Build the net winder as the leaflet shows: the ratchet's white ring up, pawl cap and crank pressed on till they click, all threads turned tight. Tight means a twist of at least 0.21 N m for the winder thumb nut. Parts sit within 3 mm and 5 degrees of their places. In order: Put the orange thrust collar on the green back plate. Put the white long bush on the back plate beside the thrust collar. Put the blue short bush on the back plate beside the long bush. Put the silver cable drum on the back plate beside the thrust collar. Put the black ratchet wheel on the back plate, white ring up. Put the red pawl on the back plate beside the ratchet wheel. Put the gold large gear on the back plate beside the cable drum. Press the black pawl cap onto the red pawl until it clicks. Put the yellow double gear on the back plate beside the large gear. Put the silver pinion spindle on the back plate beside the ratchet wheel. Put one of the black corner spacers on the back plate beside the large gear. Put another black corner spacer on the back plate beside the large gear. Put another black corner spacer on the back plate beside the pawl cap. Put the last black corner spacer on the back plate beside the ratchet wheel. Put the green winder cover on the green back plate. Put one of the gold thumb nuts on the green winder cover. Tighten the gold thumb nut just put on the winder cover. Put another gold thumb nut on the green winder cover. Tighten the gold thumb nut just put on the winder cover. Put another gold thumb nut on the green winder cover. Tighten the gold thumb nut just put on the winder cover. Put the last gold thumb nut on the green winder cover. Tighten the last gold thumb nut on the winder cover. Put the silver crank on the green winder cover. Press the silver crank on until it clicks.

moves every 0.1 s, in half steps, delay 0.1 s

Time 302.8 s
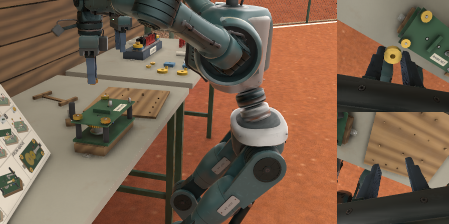C521 R457579626500600500460500592042e511517677 L449579516500600500494500600028e494520456

R489498517500522500500 L505470518500472500500e503476514
R488498522500530500500 L510484534500446500500e500470524
R485496525500536500500e502508507 L514494543500432500500e495470528
R485496525500538500500e499516510 L515496546500426500500e494470533
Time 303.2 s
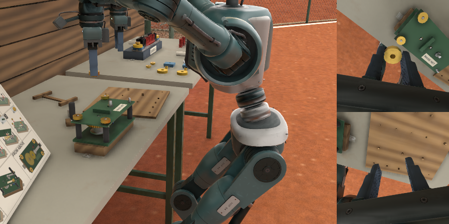C521 R455579629500600500475500597042e512517678 L450574520500600500474500597028e495515458

R484498526500538500500 L515498546500424500500e494468536
R486498527500538500500 L516500547501422499500e496468537
R484496526500538500500 L516498547501424499500e497468538
R485496525501536501500e499510504 L515498546500426500500e499468540
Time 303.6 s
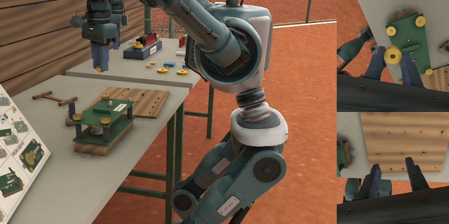C521 R452578635500600499503501600042e512519679 L453574530500600500427500568028e494509466

R484496526501536501500e498518509 L513500548500424500500e500468544
R486498527500538500500e497514506 L515500546500422500500e502468545
R484498526500538500500 L515500546500424500500e505468548
R485498525500536500500 L515498546500424500500e499478543
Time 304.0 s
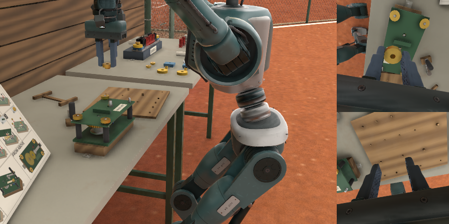C521 R449578640500600500530500595042e512522681 L456573539500600500402500520028e494502475

R485496525500534500500 L515500546500424500500e494486538
R487496523500532500500 L516500547500424500500
R489498517503524500500 L516498547500424500500
R495498512501516501500 L515498546500424500500e500486541
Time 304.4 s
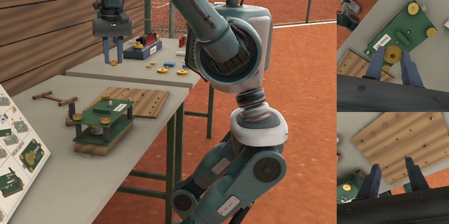C521 R446577646500600499553500585042e512522681 L460574549500600500406500465028e494497485

R496500504500508500500 L513500545500424500500e500488541
L515502546500424500500
R500500500 L515504546500424500500e508484548
L515508546500424500500e502492545
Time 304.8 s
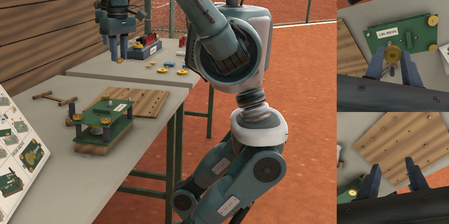C521 R445577647500600500560500580042e512521680 L463573559500600500439500421028e495493495

L514516543500424500500
L513522542500424500500e505492548
L511528538500424500500e499498545
L510532534500424500500e503498547
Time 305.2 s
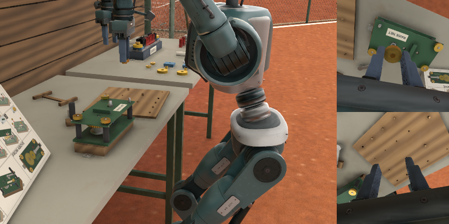C521 R445577647500600500559500580042e512521680 L467577569500600500491500400028e496491505

L508538527500424500500e502500542
L507542522500424500500e497504538
L505546515500424500500e502504542
L503546511500424500500e502506540
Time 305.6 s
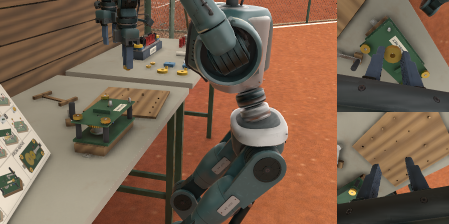C521 R445577647500600500559500580042e512521680 L469585575500600500544500410028e496492515

L502544507500428500500e497508530
L502542504500434500500e491510524
L500532503500448500500e489510515
L500522500500466500500e493508510
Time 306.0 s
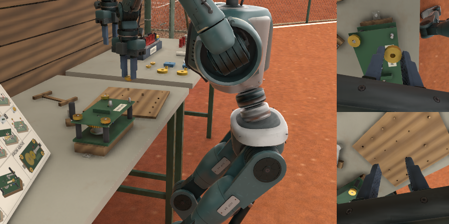C521 R445577647500600500559500580042e512521680 L469594576500600501584500445028e496493522

L500510500500482500500e497504506
hold
hold
L500500500
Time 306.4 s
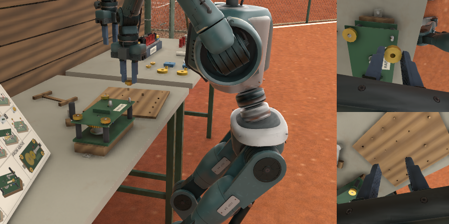C521 R445577647500600500559500580042e512521680 L469597577500600501592500460028e495494523

L500502500
L500512503
L499522504
L499534504e482518511
L499540504e473526508
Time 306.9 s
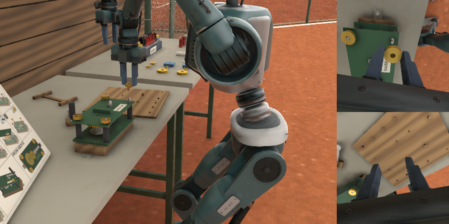C521 R445577647500600500559500580042e512521680 L469600577500600500591500459028e494495525

L500538503e478522509
L499530501e486516512
L500522500e489512506
L500514500e489512500
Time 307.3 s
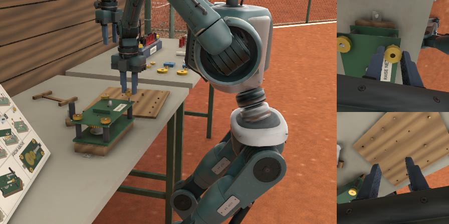C521 R445577647500600500559500580042e512521680 L469608578500600501591500459028e490500527

L500510500e488510495
L500510500e488510495
Le493508499
hold
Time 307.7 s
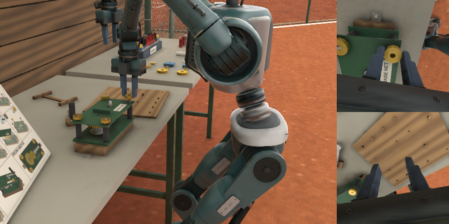C521 R445577647500600500559500580042e512521680 L469610578500600501591500459028e487502526

hold
hold
L499506501
L499512501
L499512501
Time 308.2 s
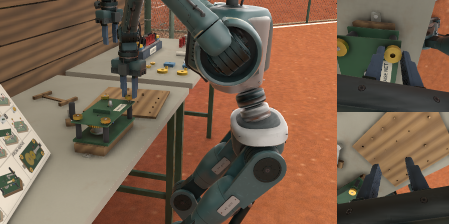C521 R445577647500600500559500580042e512521680 L469611578500600500591500459028e487503526

L499510501501508501500
L499508501501548501500
L497508500500594500500
L497508500500618500500
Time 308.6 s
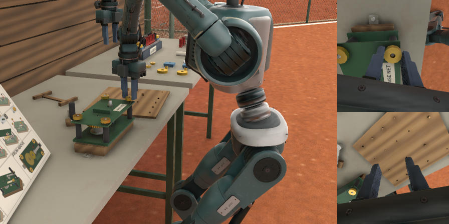C521 R445577647500600500559500580042e512521680 L469612578500600500579500439028e485504526

L497508500501622501500
L496508502501622501500
L496508502500622500500
L496508502501624499500
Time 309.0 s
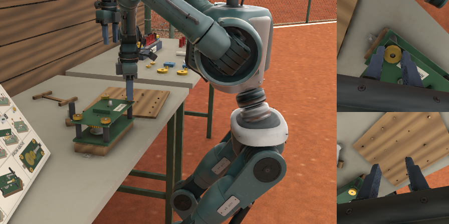C521 R445577647500600500559500580042e512522680 L470612578500600500503500400028e478510519

L496508502501624499500
L496506502501622501500
L496506502503622500500
L496506502501622499500e482532484
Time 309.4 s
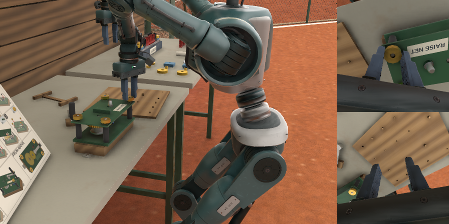C521 R445577647500600500559500580042e512522680 L470612577500600500424500434028e473518513

L496506502501624499500
L496506502501624501500
L496506502503624500500
L496506502501624499500e490528491
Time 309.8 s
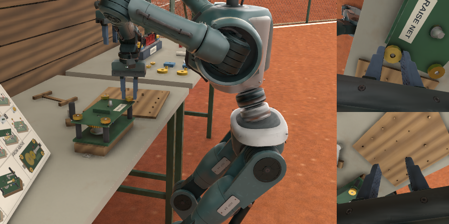C521 R445577647500600500559500580042e512521680 L470612578500600500402500518028e469524509

L496506502500624500500
L496506502500624500500
L496506502500624500500e490528493
L496506502500622500500
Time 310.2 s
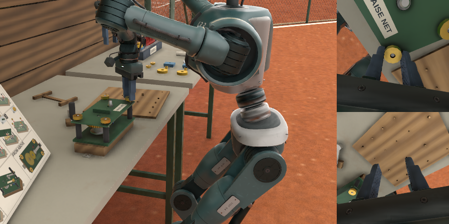C521 R445577647500600500559500580042e512522680 L469612578500600500453500588028e467530507

L497506500500622500500e494520495
L497506500500624500500
L497506500500626500500
L497506500500624500500e496518496
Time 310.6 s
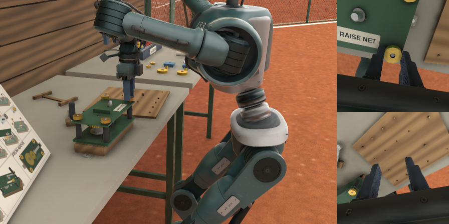C521 R445577647500600500559500580042e512522680 L469612578500600501538499592028e466534505

L496506499500614500500
L496506499500574500500
hold
hold
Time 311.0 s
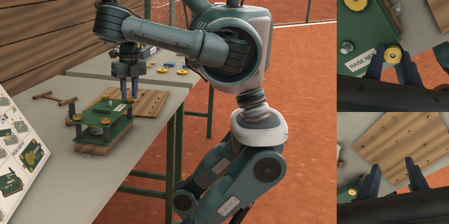C521 R445577647500600500559500580042e512522680 L470612578500600501587499550028e465537505

hold
L496506499499502501510
hold
hold
hold
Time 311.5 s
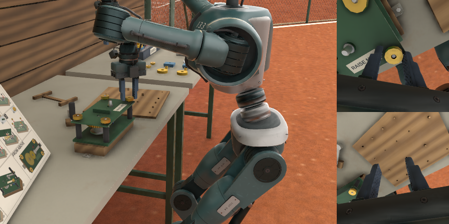C521 R445577647500600500559500580042e512522680 L469613578500600500587500549038e465537505

L500498500500474500500
L500500500500426500500
L500500500500392500500e503484503
L503500500500380500500
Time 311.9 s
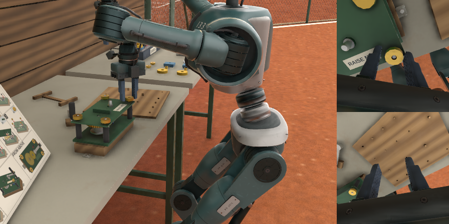C521 R445577647500600500559500580042e512522680 L469613578500600500574500568038e465537505

L500500500500380500500
L500500500500376500500e506478505
L500500500501378501500
L500500500501378501500
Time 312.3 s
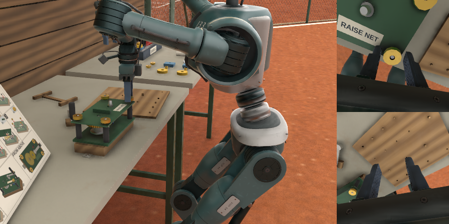C521 R445577647500600500559500580042e512521680 L469613578500600500494500600038e466533506

L500500500500380500500
L500500500500378500500e509474511
L501500501500378500500
L501500501500380500500
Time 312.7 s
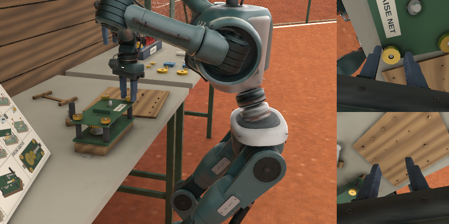C521 R445577647500600500559500580042e512521680 L469613578500600500419500558038e468528508

L500500500500378500500
L500500500501378501500e515468514
L500500500500378500500
L500498500500378500500
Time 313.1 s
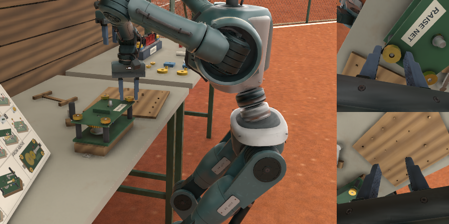C521 R445577647500600500559500580042e512521680 L469613578500600500403500474038e470523510

L500500500500378500500
L500500500500380500500e521466525
L500500500500380500500
L501500501499380501500
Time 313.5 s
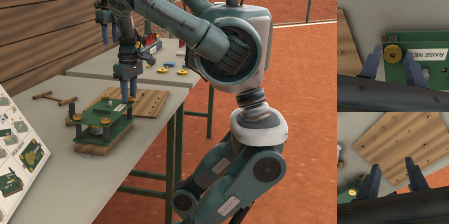C521 R445577647500600500559500580042e512521680 L469613578500600501459501409038e474516514

L503500500500378500500
L500500500500378500500
L500500500500380500500
L501500501500378500500
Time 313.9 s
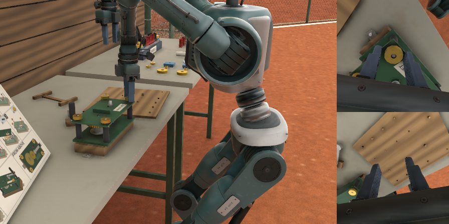C521 R445577647500600500559500580042e512521680 L469613578500600501544501410038e479509520

L501500501500380500500
L500500500499380499500
L500500500500406500481
L500500500500454500500
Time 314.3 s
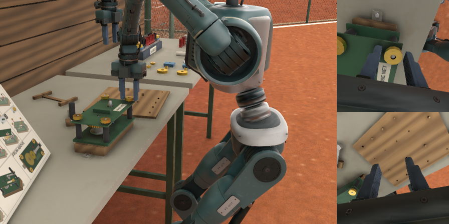C521 R445577647500600500559500580042e512521680 L469613578500600500598500478038e487503528

hold
hold
L500500500500500500500
hold
L500500500500526500500
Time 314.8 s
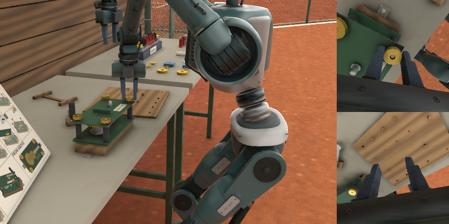C521 R445577647500600500559500580042e512521680 L469613578500600500600500499028e489502530

L499500499500574500500
L499500499500608500500
L497500500500618500500
L497500500500620500500
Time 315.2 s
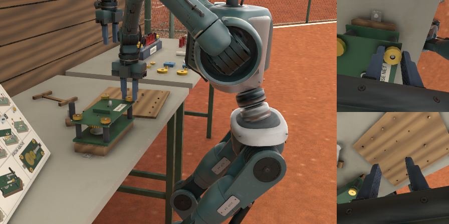C521 R445577647500600500559500580042e512521680 L469613578500600500589500455028e485504526

L496500499500620500500
L494500500500620500500
L494500500500622500500
L494500500500622500500
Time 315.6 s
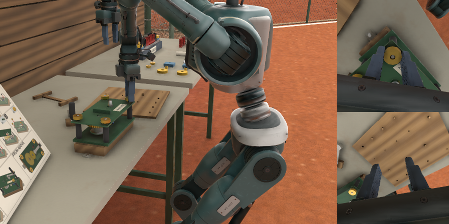C521 R445577647500600500559500580042e512521680 L470613578500600500523500403028e478511519

L493500502500620500500
L493498502500622500500
L493498502501620501500e484528479
L494498503503620500500
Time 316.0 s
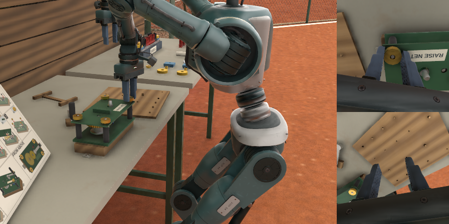C521 R445577647500600500559500580042e512521680 L470613577501600499438500421028e472519513

L494498503503620500500
L494498503503622500500e489526485
L494498503503620500500
L496498504501620499500
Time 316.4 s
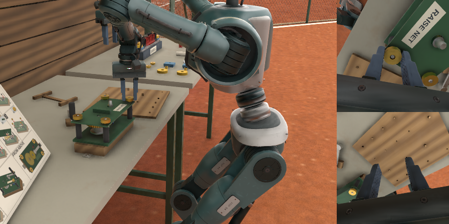C521 R445577647500600500559500580042e512521680 L470613577500600500400500497028e469524510

L496498504501620499500
L497498503501620499500e493520490
L497498503500620500500
L497498503500622500500
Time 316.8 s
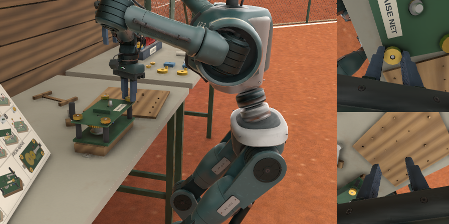C521 R445577647500600500559500580042e512522680 L469613577500600500434500575028e467530507

L499498501501620499500
L499498501501622499500e495516493
L497498500500620500500
L497498500500622500500
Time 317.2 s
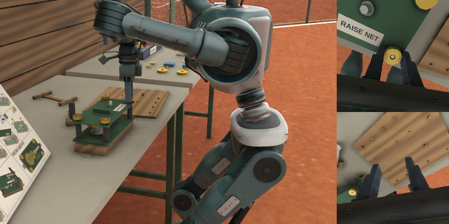C521 R445577647500600500559500580042e512522680 L469613578500600500516500599028e466534506

L499498499500620500500
L499498499500620500500e497512494
L497498497500622500500
L497498497500596500500
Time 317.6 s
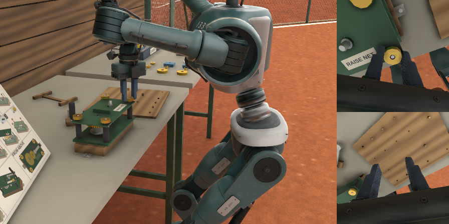C521 R445577647500600500559500580042e512521680 L469613578500600500586500551028e465538505

L497498497500548500500
hold
hold
L496498496500500500510
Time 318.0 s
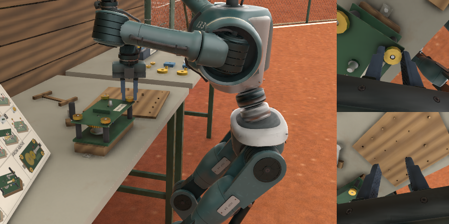C521 R445577647500600500559500580042e512521680 L470613578500600501600500509028e465540504

hold
hold
hold
L501500501500490500500
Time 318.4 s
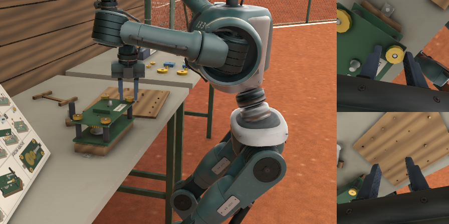C521 R445577647500600500559500580042e512521680 L469613578500600501600500509038e465540504

L501500501500450500500e503486508
L500500500500406500500
L500500500500384500500
L500500500500380500500
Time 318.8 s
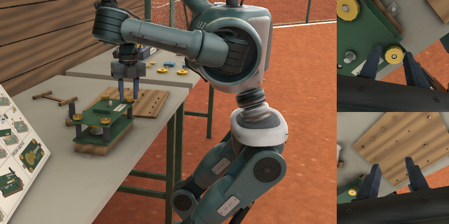C521 R445577647500600500559500580042e512522680 L469613578500600501590500543038e465537504

L500500500500378500500
L500500500500380500500e505480507
L501500501500378500500
L501498501500380500500
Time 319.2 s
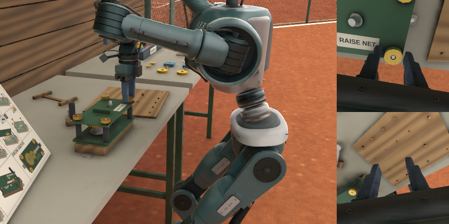C521 R445577647500600500559500580042e512521680 L469613578500600500524500597038e466535505

L500500500500378500500
L499500499500378500500e507476507
L500500500500376500500
L501500501501378501500
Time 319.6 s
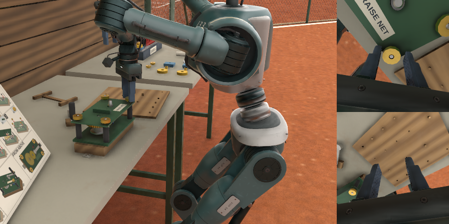C521 R445577647500600500559500580042e512521680 L469613578500600500441500581038e467531507

L501500501500378500500
L500500500500380500500e512472514
L500500500500380500500
L500498500500378500500
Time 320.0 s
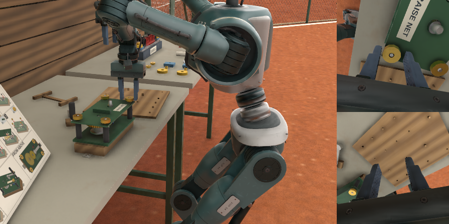C521 R445577647500600500559500580042e512521680 L469613578500600500400500505038e469525509

L500498500500378500500
L500500500499380501500
L501500501499380501500e519466523
L500500500500380500500
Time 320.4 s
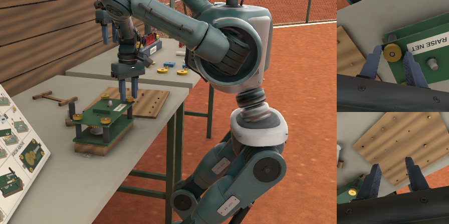C521 R445577647500600500559500580042e512521680 L469613578500600500433500426038e472520512

L500500500500378500500
L501500499500378500500
L501500501500380500500
L501500501500378500500e533464535
